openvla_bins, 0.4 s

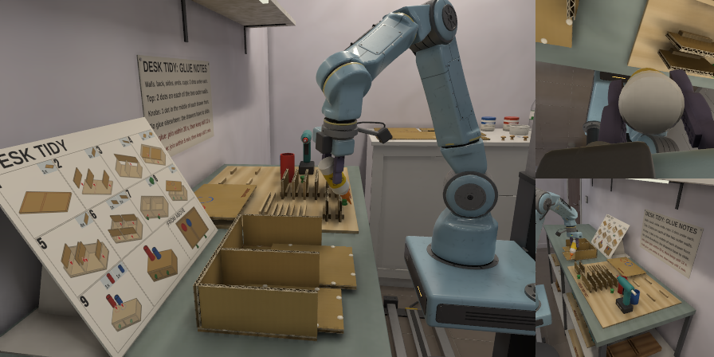R 139 -4 772, 0 92 40, -32 -38 87, 37. Base. Camera 1205, -3 -96 -26

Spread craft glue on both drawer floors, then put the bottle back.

144 113 199 151 103 94 116 128 128 128
